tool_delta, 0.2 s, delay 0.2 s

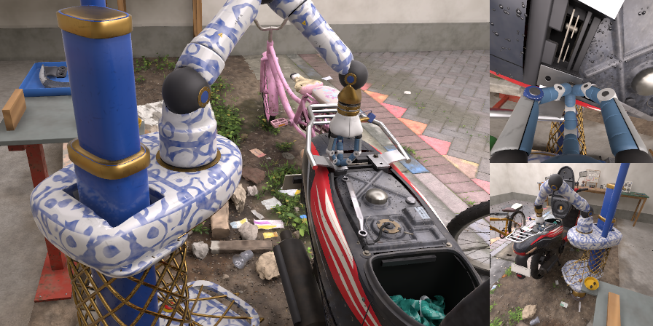R 289 652 1193, 0 100 0, 2 0 -100, 1, tips 0 -8 143, 5 7 144, -9 3 144. Base. Camera 705, 1 49 87, 100 -3 0

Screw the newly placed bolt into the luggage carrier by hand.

R500499500500500500499t500503499i495494496m509497496 B500500500
